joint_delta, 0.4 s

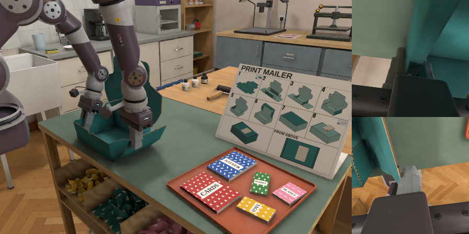R joints 12 35 19 113 20 14 -31, 391 -241 106, 1 8 -100, -1 -100 -8, 0. L joints -10 61 12 84 6 47 4, 400 113 38, -42 0 -91, -2 -100 1, 20. Torso joints 768. Base. Camera -44 -846 524, 64 65 -41, 70 -71 -2

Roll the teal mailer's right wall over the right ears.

R384460450555347518766501 L497501500500494499509496 B500500500
